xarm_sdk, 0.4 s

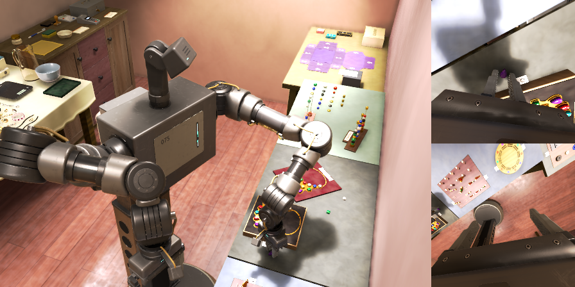R 446 -382 404, 0 0 -100, 0 -100 0, 110. L 434 136 17, 3 9 -100, -95 32 0, 23. Camera 898 -715 1206, -52 61 -60, 75 66 0
right.set_servo_cartesian([446.5, -381.9, 403.7, -180.0, 0.0, 0.0])
right.set_gripper_position(850)
left.set_servo_cartesian([434.4, 135.8, 17.0, 180.0, 5.2, -108.5])
left.set_gripper_position(180)

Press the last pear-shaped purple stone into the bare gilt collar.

right.set_servo_cartesian([446.4, -382.1, 403.6, -180.0, 0.0, -0.1])
left.set_servo_cartesian([434.3, 135.2, 16.5, 179.9, 5.2, -109.0])
left.set_gripper_position(2)
